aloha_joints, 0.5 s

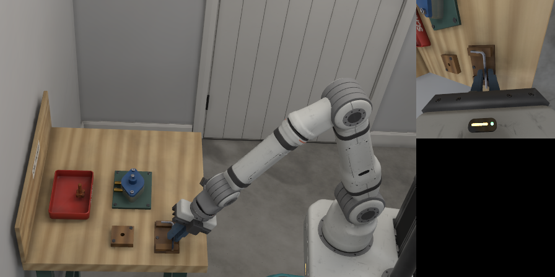R joints -20 15 124 -25 13 -55, 557 157 23, 49 7 -87, -86 -12 -50, 12. Torso joints 374. Camera 493 1197 1427, 1 -71 -70, -99 -10 9
[-0.347, 0.261, 2.163, -0.445, 0.226, -0.960, 0.11, 0.374]

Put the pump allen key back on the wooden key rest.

[-0.351, 0.225, 2.166, -0.406, 0.259, -0.998, 0.11, 0.374]
